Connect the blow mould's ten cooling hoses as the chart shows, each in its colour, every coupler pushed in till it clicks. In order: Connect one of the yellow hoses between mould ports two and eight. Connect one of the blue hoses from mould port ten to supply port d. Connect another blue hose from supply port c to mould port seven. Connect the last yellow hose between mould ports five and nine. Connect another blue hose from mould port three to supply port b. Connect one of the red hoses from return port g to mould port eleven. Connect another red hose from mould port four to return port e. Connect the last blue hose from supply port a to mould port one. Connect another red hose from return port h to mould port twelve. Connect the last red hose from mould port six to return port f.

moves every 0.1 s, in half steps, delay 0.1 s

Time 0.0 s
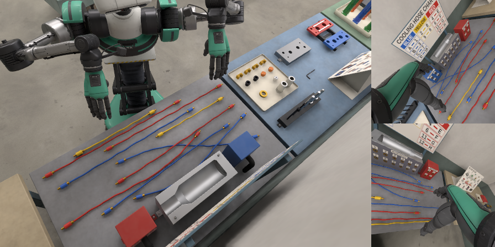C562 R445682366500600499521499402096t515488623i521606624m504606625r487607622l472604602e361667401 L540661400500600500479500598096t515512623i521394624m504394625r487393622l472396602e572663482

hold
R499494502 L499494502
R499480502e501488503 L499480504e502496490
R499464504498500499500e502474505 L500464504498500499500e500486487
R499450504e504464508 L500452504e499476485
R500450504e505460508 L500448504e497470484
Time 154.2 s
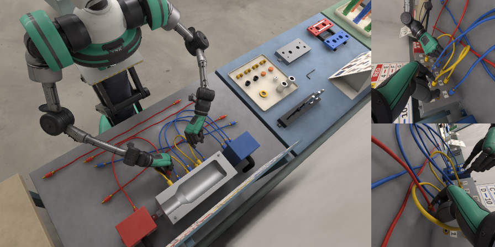C562 R506754321535585460583491555004t515533624i516560625m507544567r490541559l479540554e392709357 L538730347540575447580500560015t515474624i515433626m507456574r490460566l478461559e535699468

R492424499487496489500
R492414499490496486500
R489414494493496485500m500501498r499501499l500501499
R475432480501496481500
R459460466508498477500e454492502
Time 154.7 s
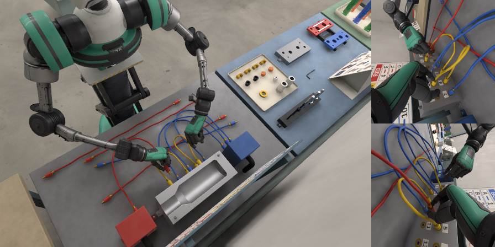C562 R503734320546576454580488559004t515533624i516560625m507544564r490542557l479540552e385707354 L538730347540575447580500560015t515474624i515433626m507456574r490460566l478461559e535699468

R443488453516498474500e450498514
R437508447519500471500
R448528451523500468500
R467544462524500469500
R484556473524500469500
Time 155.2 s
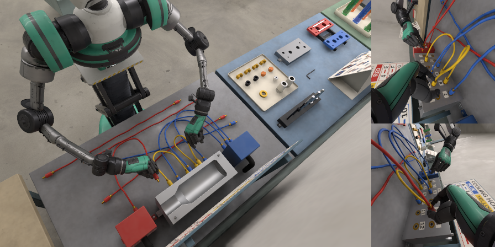C562 R491731309564568464573461556005t515533624i516560625m507545563r490542556l478541551e374707357 L538730347540575447580500560015t515474624i515432626m507456574r490460566l478461559e535699468

R491562478524500470500
R498562482521500472500
R505554487518502475500
R522538498513502483500
R538524506505500491500
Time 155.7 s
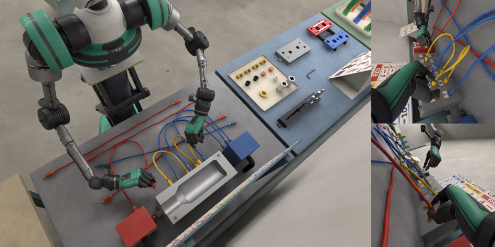C562 R490746304580555477559433545005t515533624i516560625m507545563r490542556l478541551e388714365 L538730347540575447580500560015t515474624i515433626m507456574r490460566l478461559e535699468

R545514510
R545510512
R538504512
R531502514
R524500511
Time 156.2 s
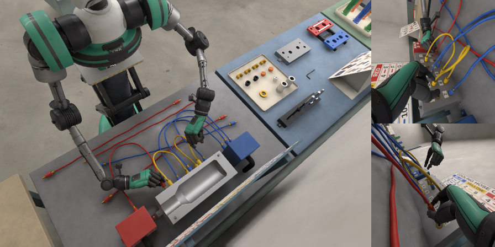C562 R500750307583552479556429543005t515533624i516560625m507545563r490542556l478541551e398714364 L538730347540575447580500560015t515474624i515433626m507456574r490460566l478461559e535699468

R518498509
hold
hold
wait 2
R502500501
R503500499
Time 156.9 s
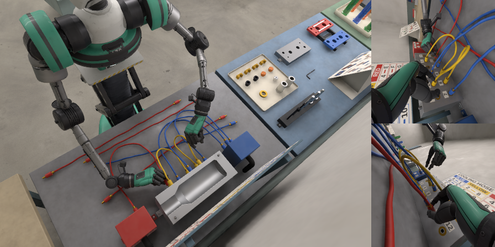C562 R504750308582552479556429543005t515533624i516560625m507545563r490542556l478541551e400714365 L538730347540575447580500560015t515474624i515433626m507456574r490460566l478461559e535699468

R505500493501492503500
R507500488503486503500
R509500482503488503500
R510500485
R509498488502498501500
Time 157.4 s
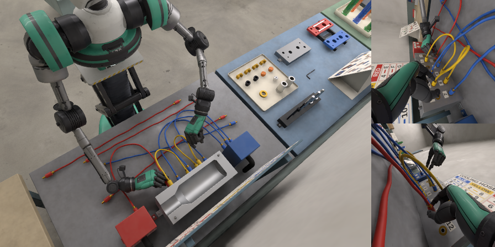C562 R505750307583554485554429546005t515533624i516560625m507545563r490542556l478541551e405710360 L538730347540575447580500560015t515474624i515432626m507456574r490460566l478461559e535699468

R505498491
hold
hold
hold
Rt502522492i504480492l500501500
R500498494t503532485i506470485
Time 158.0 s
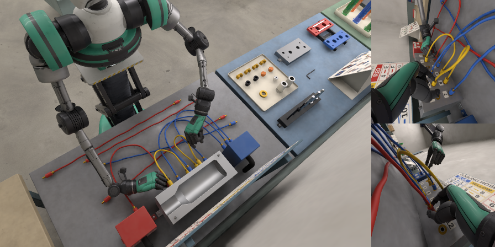C562 R506750305583554487553429546005t516533624i516560625m507545563r490542556l478541551e408708358 L538730347540575447580500560015t515474624i515432626m507456574r490460566l478461559e535699468

R503498491t503535483i506468483
R507496488i505467482
R508496484i506467483
R509496482t503534483
R510494478
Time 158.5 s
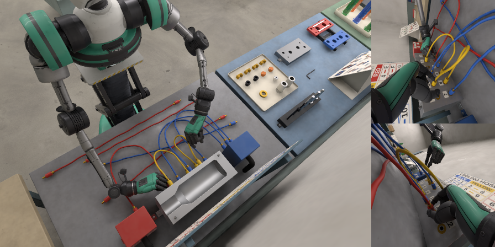C562 R507750304583554487553429546003t517534624i516560625m507545563r490542556l478542551e410706356 L538730347540575447580500560015t515474624i515433626m507456574r490460566l478461559e535699468

R512494474
R512494474
hold
R506496483
hold
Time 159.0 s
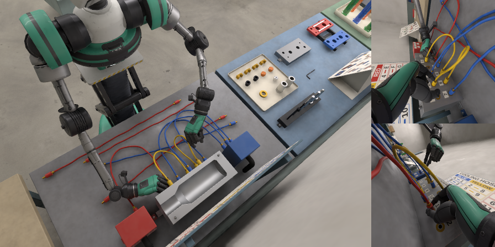C562 R508750302583554488553429547003t521535624i516560625m507545563r490542556l478542551e414703353 L538730347540575447580500560015t515474624i515433626m507456574r490460566l478461559e535699468

R503498491
R501500498
R499502504
R499502508
hold
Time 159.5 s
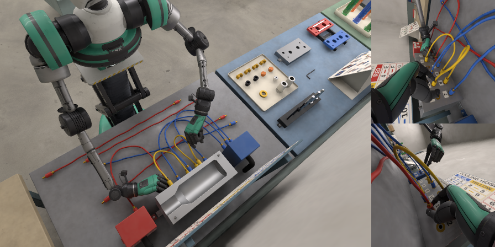C562 R508750303583554487553429546003t519535624i516561625m507545563r490542556l478542551e412705355 L538730347540575447580500560015t515474624i515433626m507456574r490460566l478461559e535699468

hold
R499500504
hold
Rt501533484i507466482
Rt500524490i505474489m500500502r500500502l500499501
Rt498506498i501492497m499500504r500499504l501498503
Rt497493501i500505500m499497508r500499506l501498507
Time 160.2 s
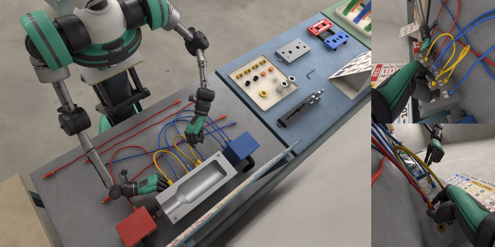C562 R508750303583554486553429546003t518535624i515561625m507545564r490542557l478541552e411706356 L538730347540575447580500560015t515474624i515432626m507456574r490460566l478461559e535699468

Rt497491500i500507500m499499509l501499504
Rt497491500i500507500
R499500502t499495500i500506500m500501504r500500502l500500502
Rt500499500i499504500m500501503r500500502
R500498500t500501500
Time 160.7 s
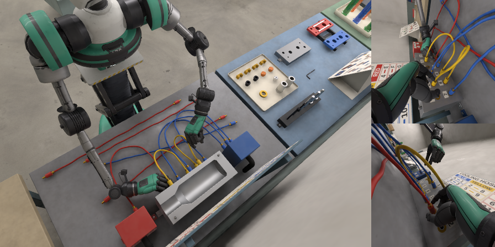C562 R508750303583554487553429546016t515525624i516568625m506543573r490541563l478539557e411706356 L538730347540575447580500560015t515474624i515433626m507456574r490460566l478461559e535699468

R492494499m500501502r500500502l501500501
R481490499l501500501
R465482498i500500501r500499501
R452478497499500502500i500499500e440518508
R448474498496500505500m500500499r500499501e431516507
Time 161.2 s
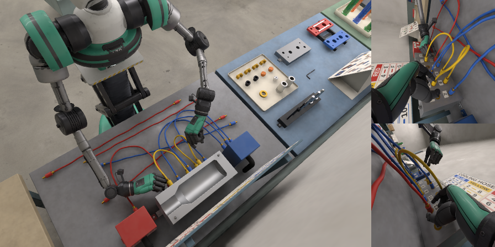C562 R503748303583554486554429546016t515526624i515570626m506544575r490541565l479539559e406708357 L538730347540575447580500560015t515474624i515433626m507456574r490460566l478461559e535699468

R452472502493500508500i500498500e431512509
R467468503486502514500i500498500
R478468507481502523500
R486466508478502526500
R490466511477502528500
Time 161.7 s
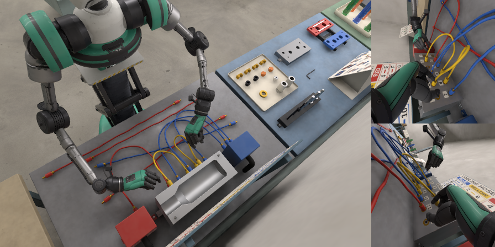C562 R493740303574563478563444553015t515526624i515568625m506544574r490540566l479539559e388710358 L538730347540575447580500560015t515474624i515432626m507456574r490460566l478461559e535699468

R490466509476504530500
R492466510474504529500
R505466510475504527500
R520470514476502530500
R542472518476502530500
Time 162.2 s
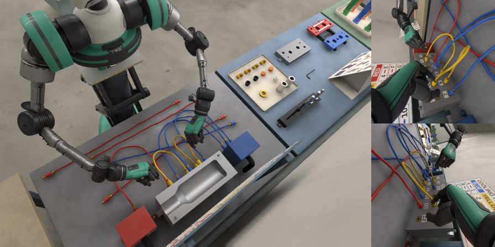C562 R492732305556573460576475560015t515526624i515568625m506544574r490540566l479539559e377704353 L538730347540575447580500560015t515474624i515433626m507456574r490460566l478461559e535699468

R559476520478504526500
R561486514482504521500
R552498504486502514500
R534506495493500508500
R519508494
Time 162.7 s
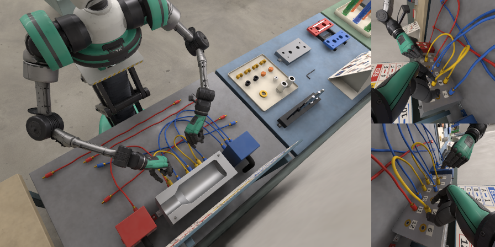C562 R505729308540575447580500560015t515526624i515568625m506544574r490540566l479539559e388700346 L538730347540575447580500560015t515474624i515432626m507456574r490460566l478461559e535699468

hold
hold
hold
R503506497
R505512493
R507516492
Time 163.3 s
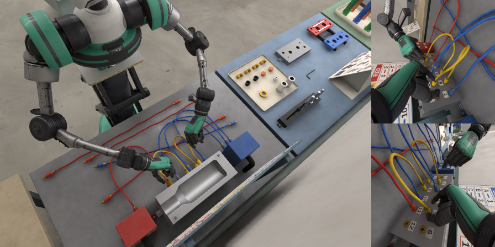C562 R506730307540575447580500560015t515526624i515568625m506544574r490540566l479539559e392700346 L538730347540575447580500560015t515474624i515432626m507456574r490460566l478461559e535699468

R508518490
R506518489
R505514491
R503508497
hold
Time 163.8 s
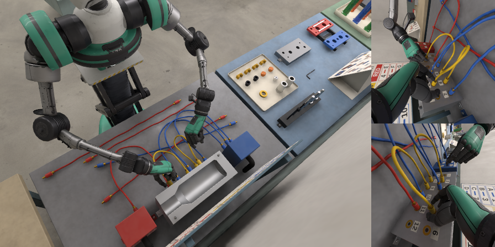C562 R508735304540575447580500560015t515526624i515568625m506544574r490540566l479539559e394701347 L538730347540575447580500560015t515474624i515432626m507456574r490460566l478461559e535699468

hold
hold
Rt500504500i500495500
hold
Rt500504500i500495500
Rt500504500i500494500
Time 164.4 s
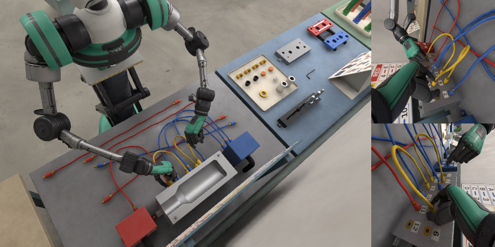C562 R508735304540575447580500560011t515528624i515565626m506544574r490540566l479539559e394701347 L538730347540575447580500560015t515474624i515432626m507456574r490460566l478461559e535699468

Ri500495500
Rt500504500i501494500
Rt500502500i501496499
Rt501509497i502490496m500500498r500500498l500500499
Rt502516494i503484493m500500497r500500497l500500497
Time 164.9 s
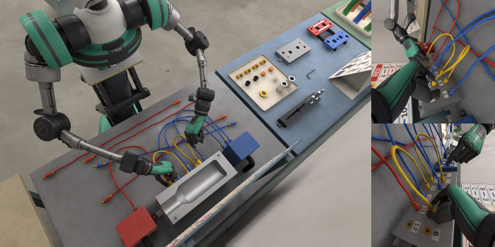C562 R508735304540575447580500560006t515531625i516560626m506544574r490540566l479539559e394701347 L538730347540575447580500560015t515474624i515432626m507456574r490460566l478461559e535699468

Rt502518494i503483493m500500497
Rm500500497r500500497
Ri502483494m500500497r500500497l501501498
Rm500500497l501501498
Rm500500497r500500497l501501498
Rm500500497l500500498
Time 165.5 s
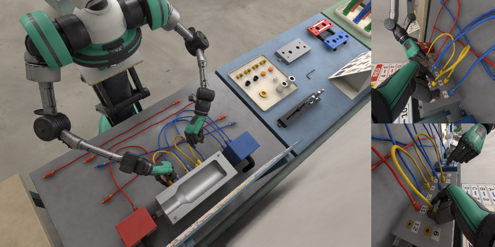C562 R508735304540575447580500560004t515532624i516558625m506544568r490540561l479540555e395701347 L538730347540575447580500560015t515474624i515433626m507456574r490460566l478461559e535699468

R500498500t503526490i504475488m500500497r500501497l500500498
Rt504533484i506468482m500500497l500500498
R501498498t504534484i506467482m500500497r500501498l500501498
R502498494t504535484i506467482m500501498r500501498
R503498492l500501499
R502496488m500501499r500501499
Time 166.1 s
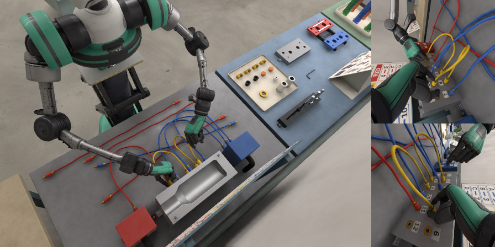C562 R508735304540575447580500560003t516533624i516558625m506544564r490541557l478541552e395700347 L538730347540575447580500560015t515474624i515433626m507456574r490460566l478461559e535699468

R504496484
R505496481
R505496481
R505496481
R505496481
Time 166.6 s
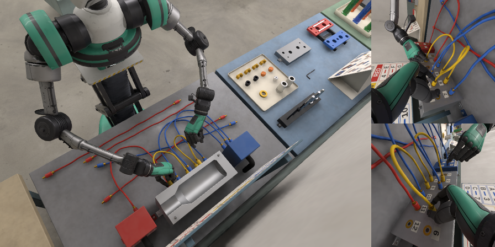C562 R509735303540575448579500561003t516534624i516558625m506545563r490542556l478542551e396700346 L538730347540575447580500560015t515474624i515433626m507456574r490460566l478461559e535699468

R505496481
R506496485
R503498492i507466481r500501499
R503498499
R501500503
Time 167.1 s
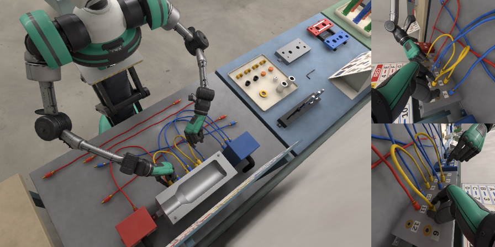C562 R509735304540575447579500561003t516533624i516558625m506545563r490542556l478542551e396700346 L538730347540575447580500560015t515474624i515432626m507456574r490460566l478461559e535699468

R501500503
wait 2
Rt502518494i503482493
Rt501500500i500499500
Rt500499500i500501500
Rt500499500i500502500
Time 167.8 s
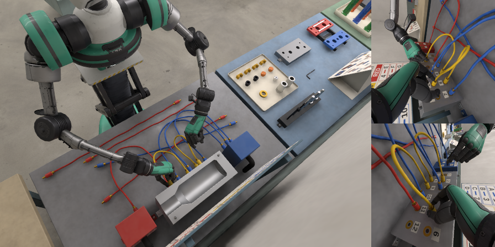C562 R509735304540575447580500560005t516532624i516558626m506545563r490543556l478542551e395701347 L538730347540575447580500560015t515474624i515432626m507456574r490460566l478461559e535699468

Rt500499499
Rt500499500i500503500
Rt500495500i499507500m500498503r500499504l501498502
Rt499495500m500499504l501497503
Rt499497500m500499508r500498507l500498505
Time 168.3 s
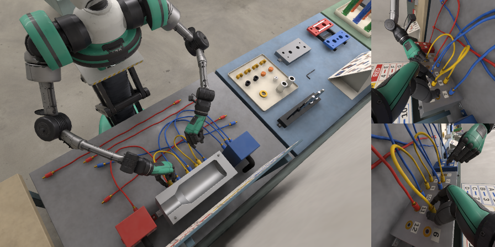C562 R509735304540575447580500560012t516527624i515564626m506544564r490542558l479540552e395701347 L538730347540575447580500560015t515474624i515432626m507456574r490460566l478461559e535699468

Rm500500505
R495492507t500501500r500500504l500500503
R492478516m500500502r500500502
R494470528499500502500m500500502r500500502l501500502
R506470541496500505500m500500502
